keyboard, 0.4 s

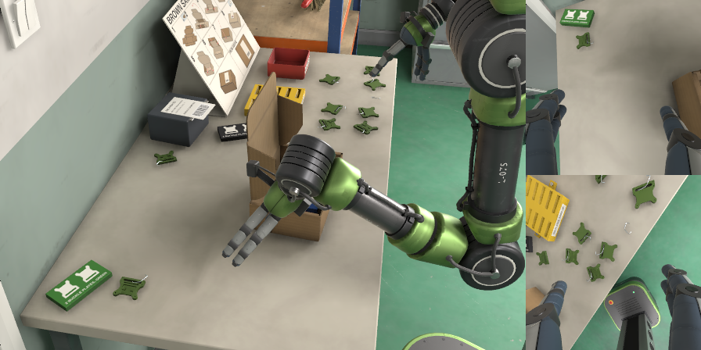R 332 736 1414, -30 95 5, 87 25 42, 126, tips 0 -75 145, 12 74 147, -12 74 147. L -25 762 840, -51 86 5, 44 21 88, 126, tips 0 75 145, 12 -74 146, -12 -74 147. Base. Camera 868, -1 60 80, 100 1 0

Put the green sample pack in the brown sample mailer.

L> a101 f28 s14 k2 e5
